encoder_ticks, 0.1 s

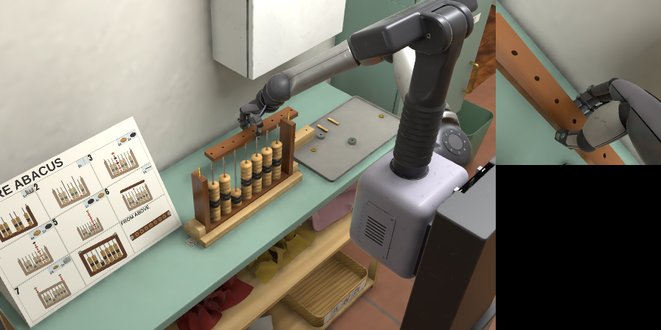R joints 121 33 41 97 -102 -40 71, 581 -120 101, -5 0 -100, 100 -1 -5, 35, tips 13 14 104, 17 61 105, 3 62 105, -10 61 102. Torso joints 721. Base. Camera -312 753 1086, 54 -52 -66, -69 -72 0
3425,2422,2512,3146,882,1590,2859,35,13,14,104,17,61,105,3,62,105,-10,61,102,721,0,0,2048

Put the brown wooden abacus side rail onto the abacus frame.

3482,2404,2550,3207,916,1525,2891,20,13,35,99,17,49,102,4,55,104,-10,59,101,721,0,0,2048
